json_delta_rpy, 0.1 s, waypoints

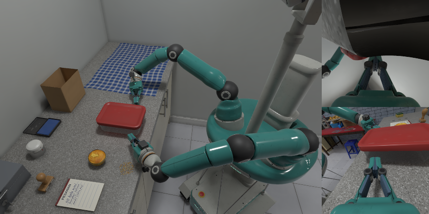R 464 -452 53, 48 86 -17, 85 -51 -14, 0. L 602 -248 56, 2 -99 -14, 99 0 14, 0. Camera 809 305 759, -41 -62 -67, -83 56 0

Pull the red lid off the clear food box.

{"right": {"position": {"x": 1.0, "y": 1.1, "z": 1.6}, "rotation": {"roll": -0.1, "pitch": 0.2, "yaw": -0.3}}, "left": {"position": {"x": -1.0, "y": -0.3, "z": 0.1}}}
